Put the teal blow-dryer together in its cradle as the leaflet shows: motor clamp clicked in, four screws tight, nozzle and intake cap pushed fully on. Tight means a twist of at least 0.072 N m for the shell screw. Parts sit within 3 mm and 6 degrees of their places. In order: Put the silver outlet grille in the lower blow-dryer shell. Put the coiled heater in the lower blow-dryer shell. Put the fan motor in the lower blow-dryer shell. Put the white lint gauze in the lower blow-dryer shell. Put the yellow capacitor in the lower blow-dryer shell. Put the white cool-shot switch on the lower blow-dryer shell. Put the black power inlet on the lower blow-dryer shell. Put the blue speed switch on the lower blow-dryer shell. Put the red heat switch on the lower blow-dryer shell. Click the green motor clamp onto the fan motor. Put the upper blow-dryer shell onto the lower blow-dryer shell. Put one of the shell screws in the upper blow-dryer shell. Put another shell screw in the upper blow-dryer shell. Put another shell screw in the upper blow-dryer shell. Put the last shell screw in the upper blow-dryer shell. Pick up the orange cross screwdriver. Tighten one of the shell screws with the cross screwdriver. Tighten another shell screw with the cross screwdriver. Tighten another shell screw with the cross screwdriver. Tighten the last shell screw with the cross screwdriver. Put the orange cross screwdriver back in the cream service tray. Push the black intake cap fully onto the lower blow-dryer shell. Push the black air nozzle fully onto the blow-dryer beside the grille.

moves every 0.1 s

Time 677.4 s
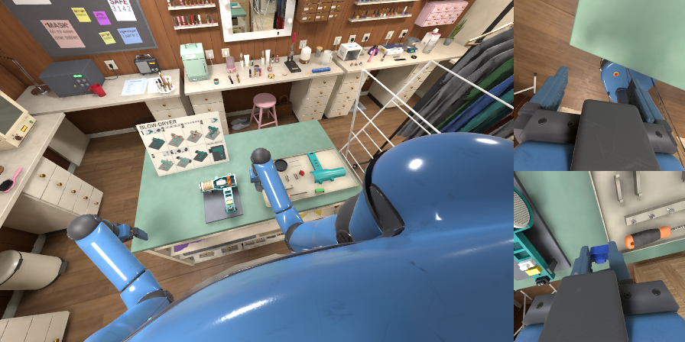C557 R501685352501600500599499515029e536648282 L373684285500600500590500543094e430648233

R437494491500496501500
R438494491500496501500
R439496490500495501500
R444500491500495501500
R452506493500496501500
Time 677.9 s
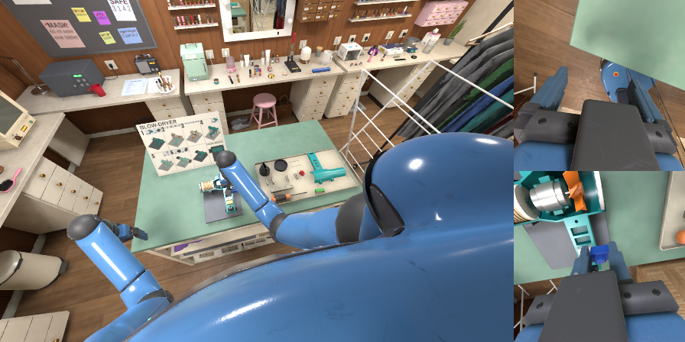C557 R467685346501600500597499524029e520644290 L373684285500600500590500543094e431648233

R470517495
R487524498
R497517499
hold
hold
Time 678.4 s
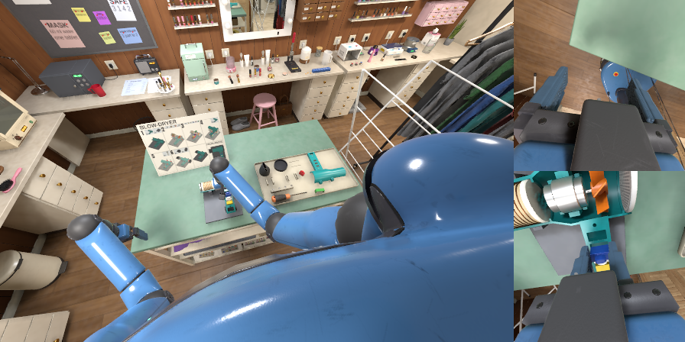C557 R463692346500600500597500524029e519643289 L373684285500600500590500543094e430648233

hold
R500501500
R500503500
R500504500
R500505500500499499500
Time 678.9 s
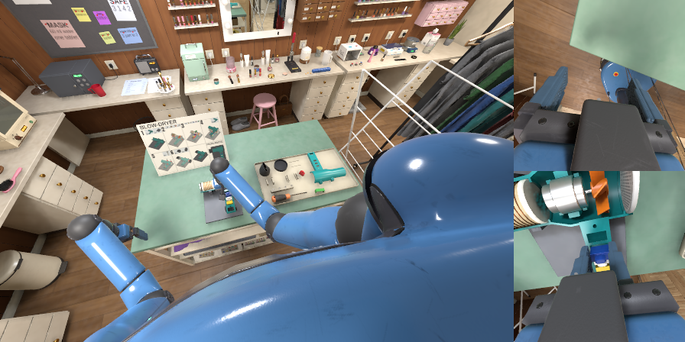C557 R463693346500600500597500524029e520643289 L373684285500600500590500543094e430648233

R499505500
R499505500
R500506500
R500505500
R500505500
